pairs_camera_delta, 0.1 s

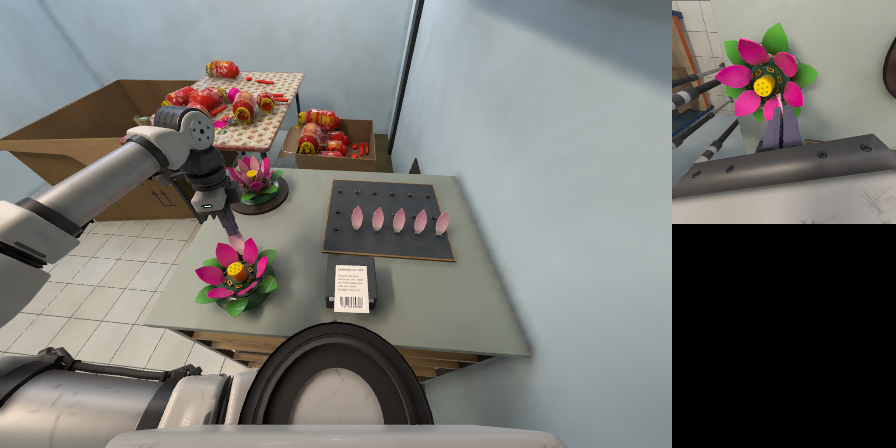R -239 11 516, 3 74 67, -18 -65 74, 2. Base. Head 0 50. Camera 569, 0 -64 -77

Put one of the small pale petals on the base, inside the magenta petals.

position x=-15 y=+28 z=+21 rotation rx=+0.0 ry=-0.6 rz=-0.8 grip=-2 | base forward=+0 left=+0 turn_left=+0.0
